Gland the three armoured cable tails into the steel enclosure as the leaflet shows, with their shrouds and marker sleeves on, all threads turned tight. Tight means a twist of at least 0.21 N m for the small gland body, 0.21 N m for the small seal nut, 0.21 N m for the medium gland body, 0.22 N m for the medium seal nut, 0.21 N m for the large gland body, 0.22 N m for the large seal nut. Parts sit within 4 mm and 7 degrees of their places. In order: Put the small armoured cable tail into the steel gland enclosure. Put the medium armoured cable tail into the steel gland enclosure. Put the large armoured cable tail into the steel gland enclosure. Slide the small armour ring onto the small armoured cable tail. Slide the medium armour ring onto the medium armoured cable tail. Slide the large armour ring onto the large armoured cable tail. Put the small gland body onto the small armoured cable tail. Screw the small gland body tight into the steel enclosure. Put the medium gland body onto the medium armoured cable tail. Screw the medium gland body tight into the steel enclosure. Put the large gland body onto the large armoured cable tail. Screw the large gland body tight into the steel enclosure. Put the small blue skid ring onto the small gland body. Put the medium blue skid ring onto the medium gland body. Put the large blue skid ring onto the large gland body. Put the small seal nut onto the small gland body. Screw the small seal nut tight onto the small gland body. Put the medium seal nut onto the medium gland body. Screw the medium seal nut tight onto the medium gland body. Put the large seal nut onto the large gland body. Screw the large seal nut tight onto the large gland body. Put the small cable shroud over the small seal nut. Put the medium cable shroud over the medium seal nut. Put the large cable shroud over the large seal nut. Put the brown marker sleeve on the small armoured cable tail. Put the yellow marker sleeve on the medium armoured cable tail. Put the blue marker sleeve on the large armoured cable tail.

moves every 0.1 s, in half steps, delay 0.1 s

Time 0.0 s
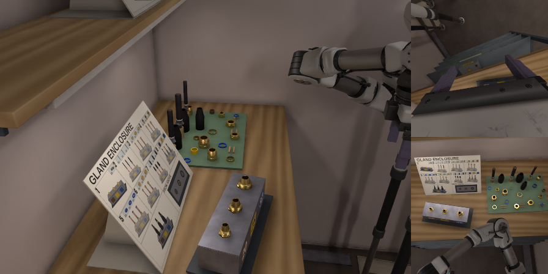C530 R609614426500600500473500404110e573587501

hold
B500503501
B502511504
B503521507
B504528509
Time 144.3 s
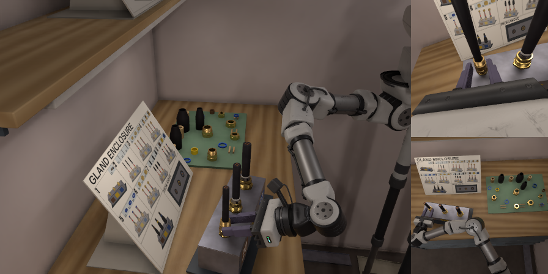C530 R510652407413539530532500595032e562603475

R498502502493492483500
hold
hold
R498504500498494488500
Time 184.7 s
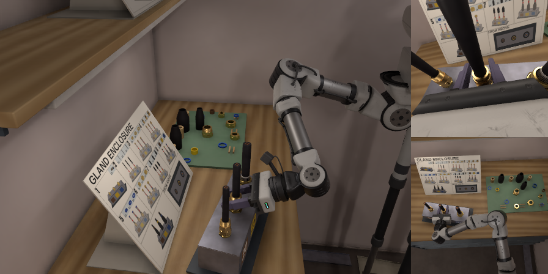C530 R512652430409538515516500599040e560596505

R543494488
R519500492
hold
hold
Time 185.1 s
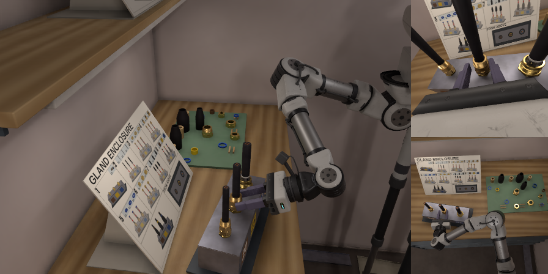C530 R519651429409538515516500599040e561594502

R503500506
R499502516
R475504521
R450504515
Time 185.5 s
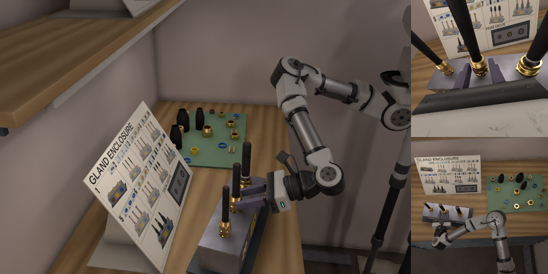C530 R519651430408538514515500599040e561594503

R434508516
R435510514
R458506502
R485502486
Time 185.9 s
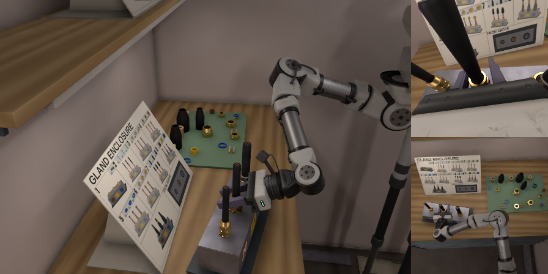C530 R506652432409538514516501599040e560595507

R521498482
R550494485e503490481
R564492484e504486479
R565494486
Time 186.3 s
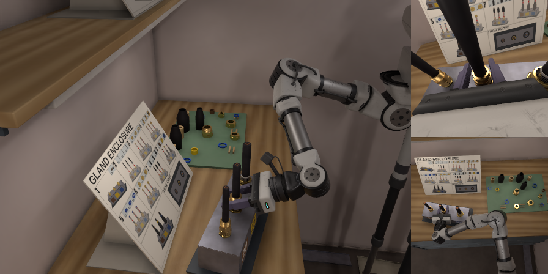C530 R512652430409538515516500599041e560595504

R540496499
R512498512
R485502517
R470504512
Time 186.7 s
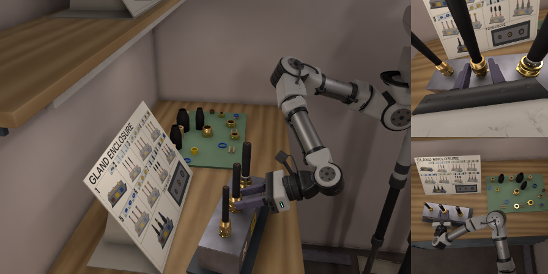C530 R518651430408538514515500599040e561594504

R463506511
R461506511
R459506512
R463506509
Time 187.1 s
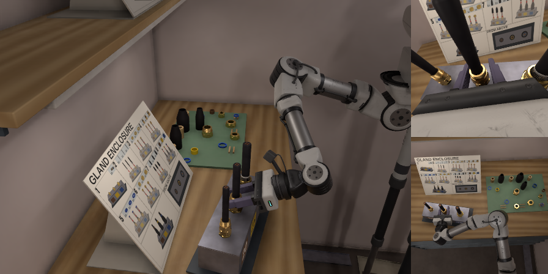C530 R511652432408538514515501599040e561594506

R473504499
R489502486
R511498484
R528496489
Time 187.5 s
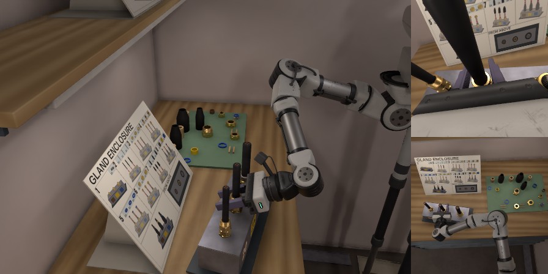C530 R507652431409538515516500599040e560596505

R539494489
R541494488e502492487
R541494488e503490483
R537494491
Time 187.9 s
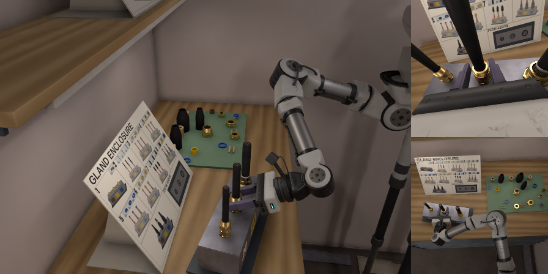C530 R514652430409538515516500599041e560595504

R527496501
R512498512
R489502516
R472504511
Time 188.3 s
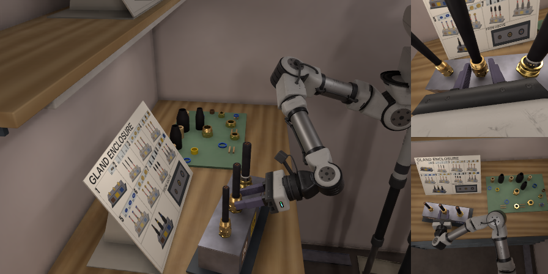C530 R518651430408538514515500599040e561594504

R461506511
R459506512
R459508512
R463506509
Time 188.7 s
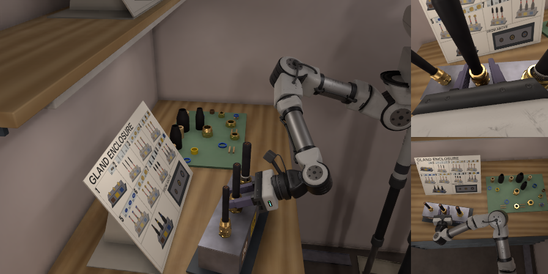C530 R511652432408538514515501599040e561595506

R473504499
R488502488
R511500484
R528496489
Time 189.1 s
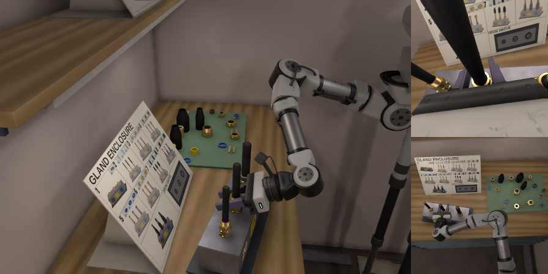C530 R507653431409538515516500599040e560596506

R539494489500500500500
R541494488e503490483
R541494488
R541496490
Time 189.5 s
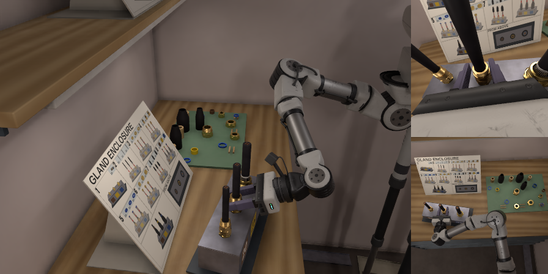C530 R514652430409538515516500599041e560595504

R531496500
R516500511
R491502516
R472504511
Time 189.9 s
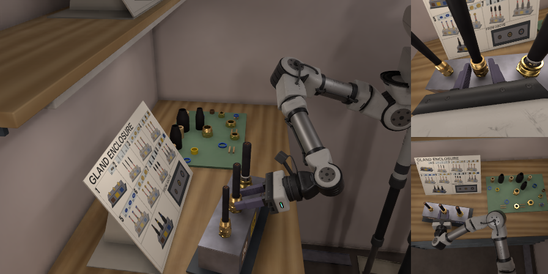C530 R518651430408538514516500599040e561594503

R461506511
R458506514
R458506514
R461506509
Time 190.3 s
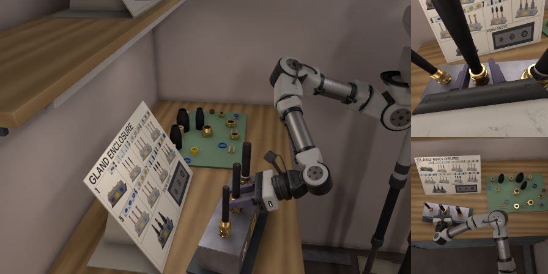C530 R511652432409538514515501599040e561595506

R471504499
R488502488
R509500484
R528496489
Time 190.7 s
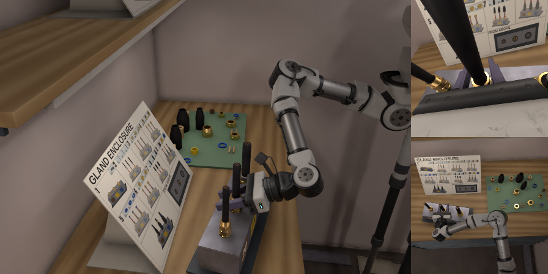C530 R507653431409538515516500599040e560596506

R539494489e502490487
R545496488e503488483
R543496488e501494486
R541496488
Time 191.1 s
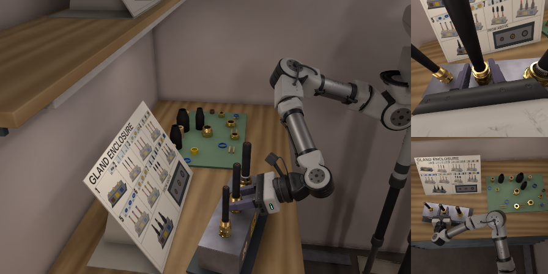C530 R514652430409538515516500599041e560595503

R528496495
R516498501500500498500
R507500503498498488500
R500504502496496476500
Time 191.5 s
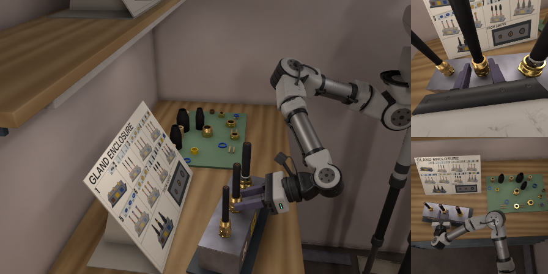C530 R518651429409539515516500599040e561594503

R496506503495496470500
R496506501494496469500
R496506501494496469500
R496506501497494470500
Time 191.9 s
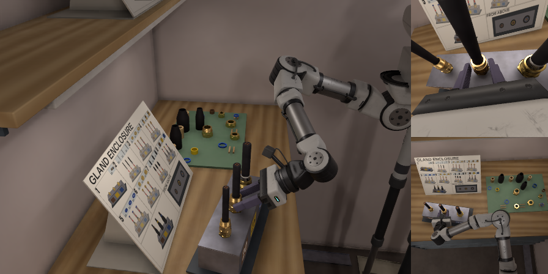C530 R518653430419558510513500599039e561595509

R496506501497494470500
R498506500497496470500
R498506500497496470500
R498506500497496474500
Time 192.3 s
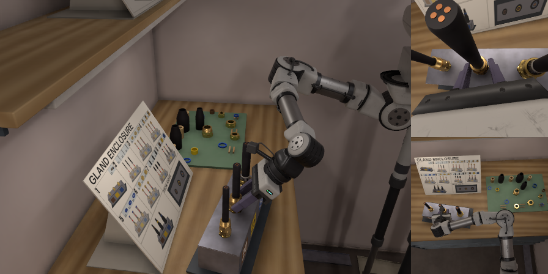C530 R517654430434575506509500600039e561596515

R498504500497496484500
R498502500499498494500
hold
hold
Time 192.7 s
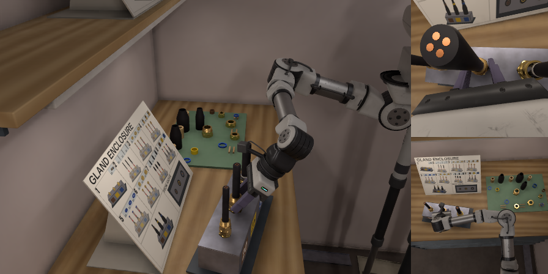C530 R517654430442581503507501600039e561598517

hold
R500500500500500500460
hold
hold
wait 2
